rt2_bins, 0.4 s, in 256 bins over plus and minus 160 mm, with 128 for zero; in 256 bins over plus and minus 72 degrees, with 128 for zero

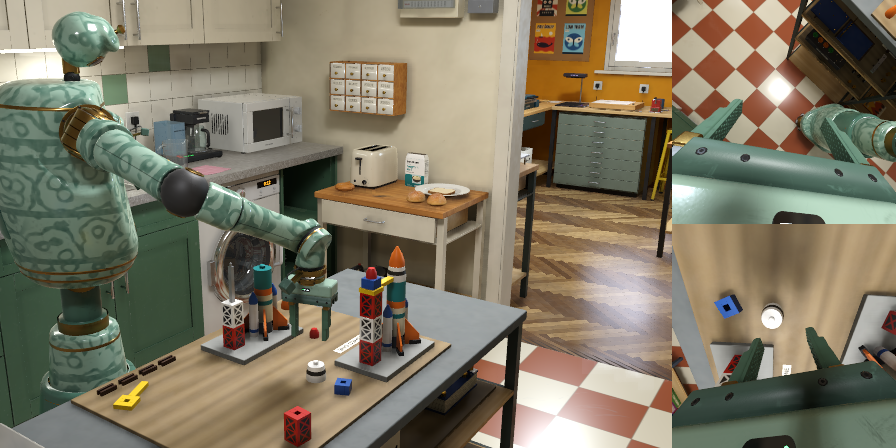R 417 -515 110, -1 0 -100, -71 70 1, 59. L 264 443 271, 43 -25 -87, -51 -86 0, 110. Base. Camera -153 -1830 759, 42 87 -27, 90 -43 0

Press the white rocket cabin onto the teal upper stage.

0 130 112 104 129 128 131 117 128 128 128 128 128 128 0 128 128 128
